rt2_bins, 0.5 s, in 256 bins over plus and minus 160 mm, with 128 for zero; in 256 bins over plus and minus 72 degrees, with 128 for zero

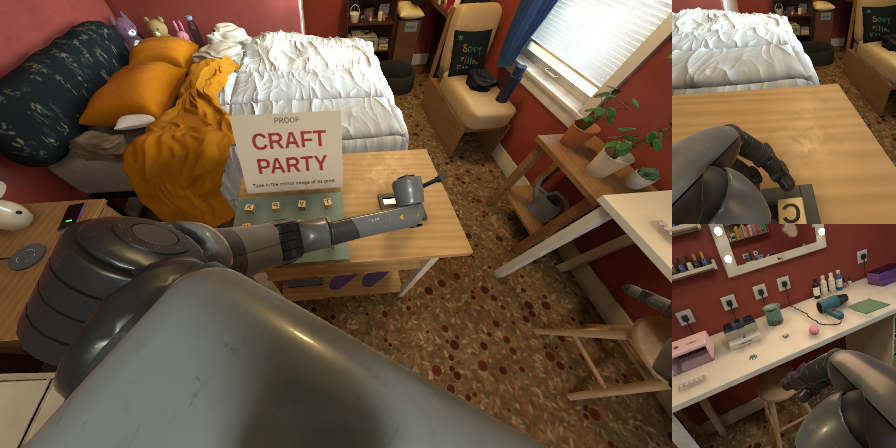R 420 -409 1079, 76 -4 -65, -10 -99 -6, 96, tips 17 -13 122, 29 106 123, 6 107 125, -18 107 121. L 686 23 838, 31 -44 -85, -71 -70 11, 23, tips 17 -20 124, 26 -75 125, 6 -44 74, -13 -41 65. Base. Head 27 58. Camera 112 32 1449, 48 25 -84, 46 -89 0

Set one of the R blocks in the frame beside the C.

0 128 128 128 128 128 128 0 128 128 128 128 128 128 128 128 128 128 128 128 90 179 152 128 128 84 198 128 128 128 128 131 128 128 128 128 128 128 128 128 128 128 128 128
